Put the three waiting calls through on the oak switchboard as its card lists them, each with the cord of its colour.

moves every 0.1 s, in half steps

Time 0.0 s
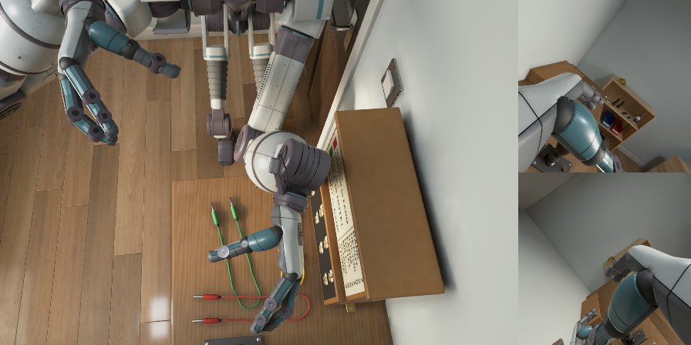C568 R458625328577534446449483416119t521486652i530630654m506630655e349693373 L495677264421530446443501582119t521513652i530370654m506370654e503760372

hold
R500496500 L500496500
R501486502e498484504 L500484500e496486500
R499472503e495470508 L501472502e493470504
R499460506e495460510 L499458503e494458506
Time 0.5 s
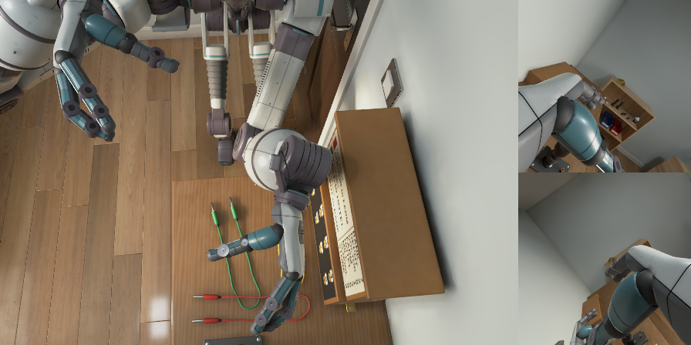C568 R458620328578533446449483416119t521486652i530630654m506630655e349689374 L495672264421529446443501582119t521513652i530370654m506370654e502757372

R499452506498500501500e496452509 L499450503e495452503
R499444503e501446506 L499440503497500499500e494444499
R500446500e501448506 L501444502e496446500
R501452502e500452507 L500450500e498450504
R501456502e497456511 L500456500e499452506
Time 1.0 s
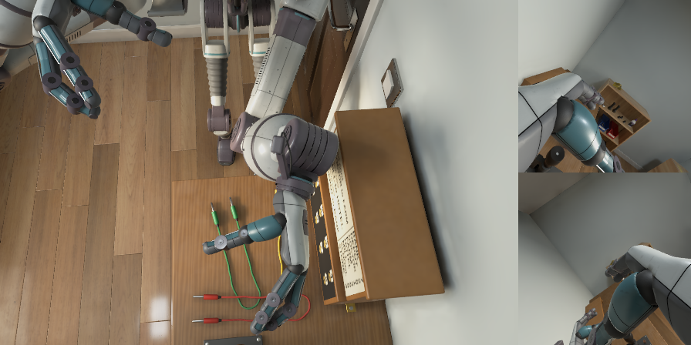C568 R458606329577533446449482416119t521486652i530630654m506630655e349676376 L495657264421529445443502582119t521513652i530370654m506370654e501743373

R499454503499500498500e497456511 L498454501e497450507
R499458503e495458515 L499458503e498452508
R499458503e495456515 L499456503e499452510
R499456503e496454517 L501454502e499450510
R499456503e496452517 L500454500e498448513
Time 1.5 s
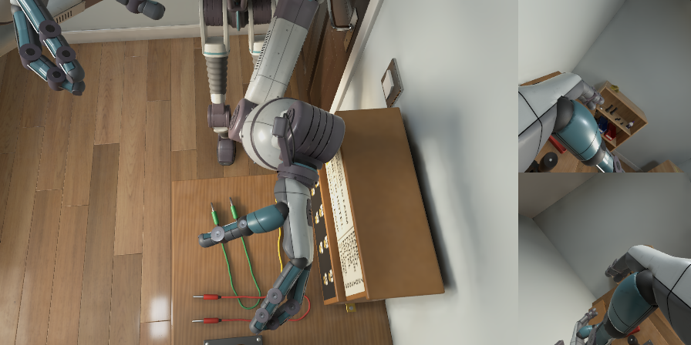C568 R457594330578533446449482416119t521486652i530630654m506630655e348663380 L495644265421529445443502582119t521513652i530370654m506370654e501729375

R501454502498500501500e497452518 L500454500e498448513
R500458500e495454519 L500458500e499450514
R500462500e496456521 L501460502e499452517
R500462500e498458523 L500464500e500452519
R499462498e499456524 L499464498e501450521
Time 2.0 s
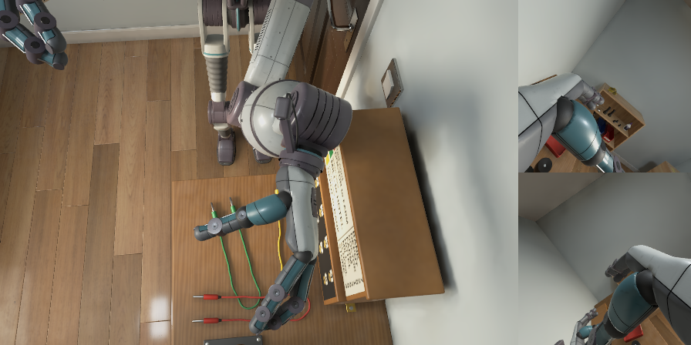C568 R458582330578532446449481416119t521486652i530630654m506630655e347651385 L495633265421529445443502582119t521513652i530370654m506370654e501715379

R500472496502502499500e498462527 L501476497e501456525
R502486492503500501500e496470531 L501490494e501462532
R502500487503500501500e498486520 L500506493503500501500e500480523
R500508488 L501514494
R499512491
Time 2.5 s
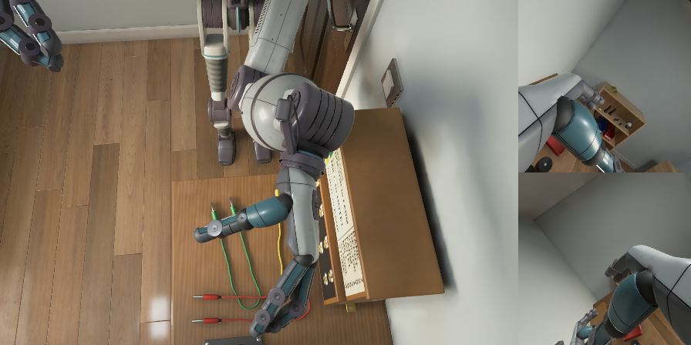C568 R458582328577534447449483416119t521486652i530630654m506630655e346646391 L495634264421530446444500583119t521514652i530370654m506370654e501708385

R499494498500500500500
hold
hold
hold
B500499501
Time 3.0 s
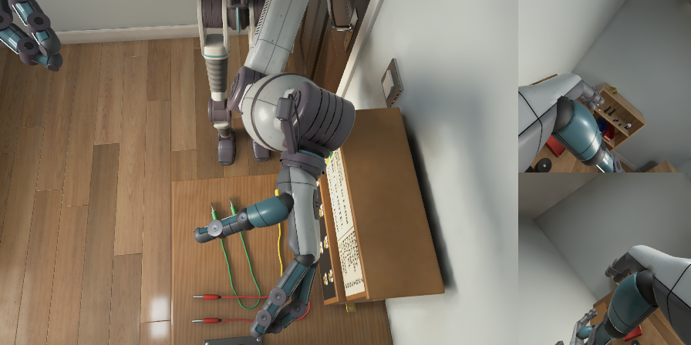C568 R458580328577534447449483416119t521486652i530630654m506630655e346646390 L496632264421529446443501582119t521514652i530370654m506370654e501708384

B500497502
B500495504
L497498499 B501494505
B501493506
B501491507
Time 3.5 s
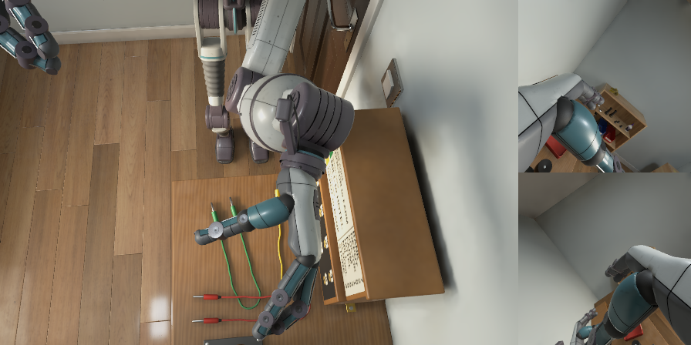C568 R457580327578534448450483415119t521486652i530630654m506630655e345645388 L496632264422529444442501581119t521514652i530370654m506370654e500708384

B500490509
B500488510
B501487511
B502486512
B501484513
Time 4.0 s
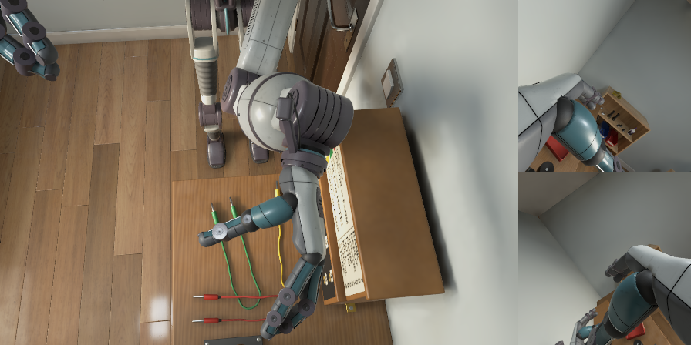C568 R457580325580534451454483413119t521486652i530630654m506630655e342645381 L498632263425529441439501579119t521514652i530370654m506370654e497708384

B501483515
B501481516
B502480517
B502479518
B502478519
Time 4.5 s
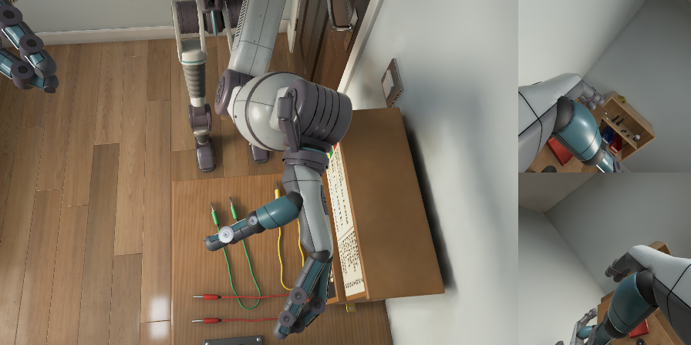C568 R456580321583534456460483410119t521486652i530630654m506630655e339645371 L501632263428529436434501575119t521514652i530370654m506370654e493708383

B502476520
B502475521
B502474522
B502473523
B502472524
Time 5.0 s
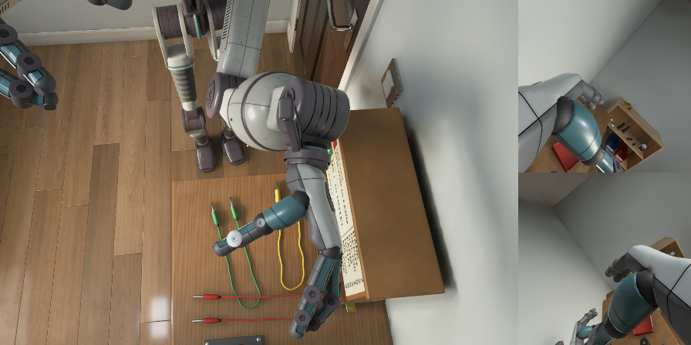C568 R456580317587534463467483407119t521486652i530630654m506630655e334645357 L505632262434529431428501569119t521514652i530370654m506370654e487708381

B503470525
B503469525
B503469526
B503468527
B503467529
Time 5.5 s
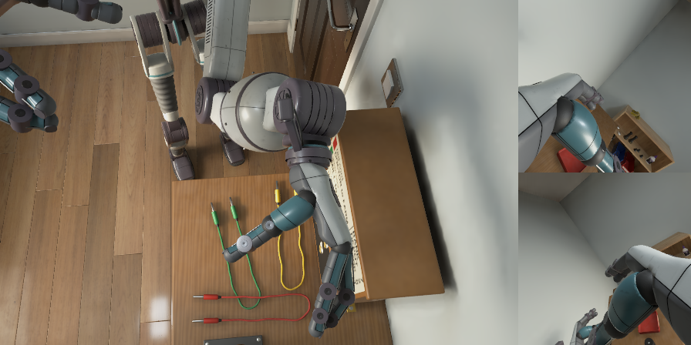C568 R455580311590534472477483404119t521486652i530630654m506630655e331645340 L510632262441529425421501562119t521514652i530370654m506370654e480708378

B503466529
B503465530
B503464530
B503463531
B503463531
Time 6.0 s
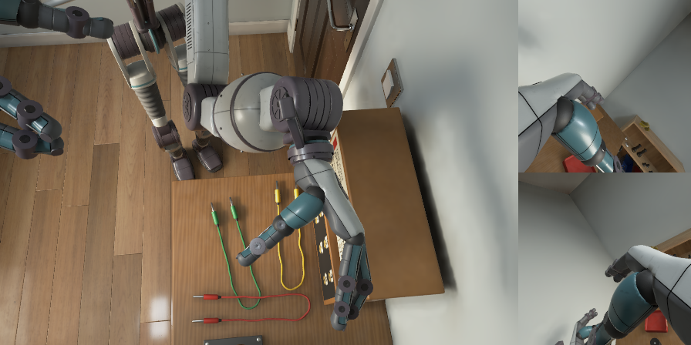C568 R456580305592534482488483402119t521486652i530630654m506630655e329645319 L516632262450529418415501553119t521514652i530370654m506370654e473708375

B504462532
B504461532
B504461533
B504461534
B504460534
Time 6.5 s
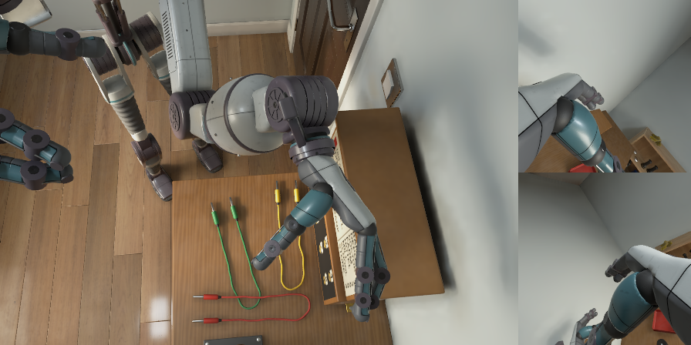C568 R457580298594534494500483401119t521486652i530630654m506630655e329645297 L522632263461529413409501542119t521514652i530370654m506370654e466708370

B503460534
B503459534
B504459534
B504459535
B504459535
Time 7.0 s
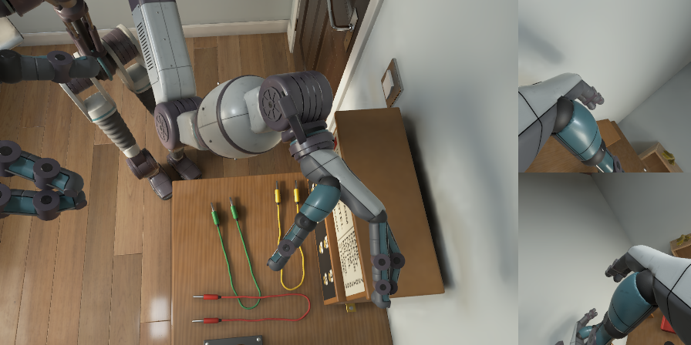C568 R459580292594534506513483402119t521486652i530630654m506630655e333645274 L528632265472529408404501529119t521514652i530370654m506370654e459708363

B504458535
B504458535
B504459535
B504459535
B504459535
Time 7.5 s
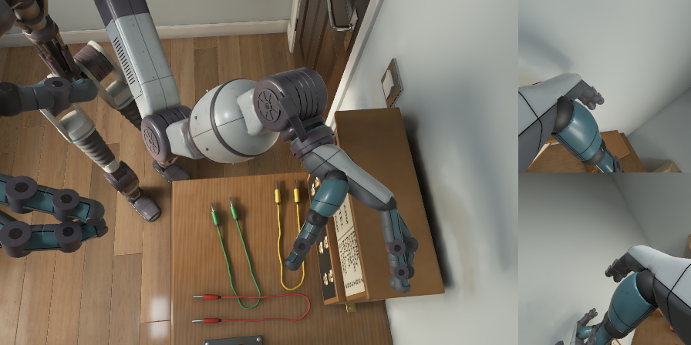C568 R462580285592534519525483405119t521486652i530630654m506630655e339645251 L534632268485529406401501517119t521514652i530370654m506370654e452708356

B504458535
B504459535
B504459535
B504459534
B504460534
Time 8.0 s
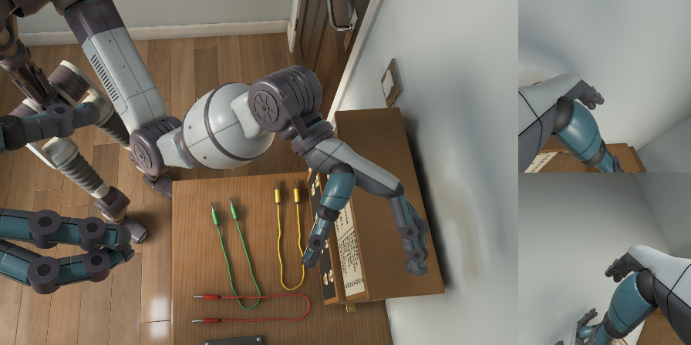C568 R466580279589534530538483409119t521486652i530630654m506630655e349645229 L540632271497529404400501504119t521514652i530370654m506370654e447708348

B504460534
B504461533
B504461533
B503462532
R500500500 B503462532
